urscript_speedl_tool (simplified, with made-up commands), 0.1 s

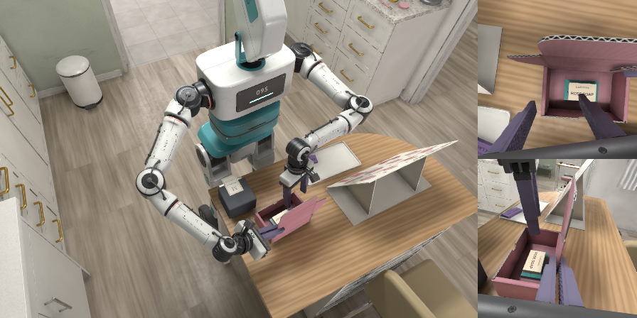R 156 1074 478, 73 49 47, 55 -1 -84, 6. L 226 1068 606, 11 99 -10, -73 1 -68, 79. Base. Camera 1183, 1 81 59, 100 -1 0

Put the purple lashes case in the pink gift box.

right: speedl(in_tool([0.000, 0.000, 0.000, 0.00, 0.00, 0.00]), a=5)
right: rq_move(255)
left: speedl(in_tool([0.011, -0.235, 0.000, 0.15, 0.12, -0.87]), a=5)
left: rq_move(107)
set_base([0.000, 0.000, 0.00])
